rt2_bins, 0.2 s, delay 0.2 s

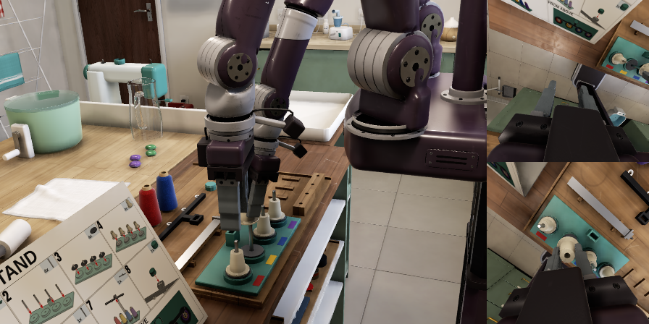R 334 134 141, 16 18 -97, 76 -64 1, 28. L 245 411 281, 1 0 -100, 18 -98 0, 46. Base. Camera -40 1059 650, 35 -86 -38, -93 -36 -4

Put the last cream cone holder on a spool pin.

0 127 127 126 128 128 128 204 128 128 128 128 128 128 131 128 128 128
